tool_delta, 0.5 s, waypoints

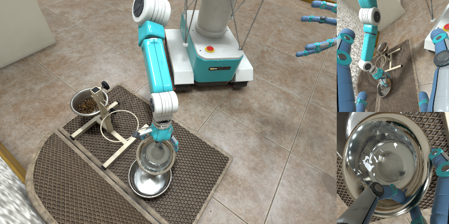R 10 619 295, -3 99 -14, 31 14 94, 5, tips 0 14 106, 61 0 123, 0 33 129, -63 0 124. L 408 248 476, -89 33 31, 32 -5 95, 126, tips 0 73 123, 73 0 123, 0 -73 123, -73 0 123. Camera 753, 6 81 59, 100 -7 0

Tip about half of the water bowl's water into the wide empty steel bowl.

R501497497495500500495t500511485i485500502m500491499r517500503 L500500500500500500500
